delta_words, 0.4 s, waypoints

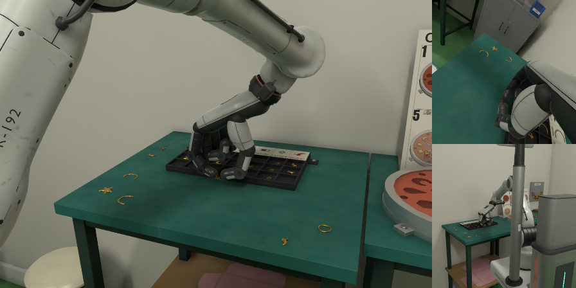R -1 330 699, -4 100 -6, -91 -1 42, 0, tips 24 51 155, 26 81 157, 9 62 95, -14 59 85, -30 58 77. Base. Camera 1198, -1 34 94, 100 2 0

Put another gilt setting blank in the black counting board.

R right 56 up 1 away 22 cw 20t501505498i501495498m500502495r500501496l500501497 B500500500
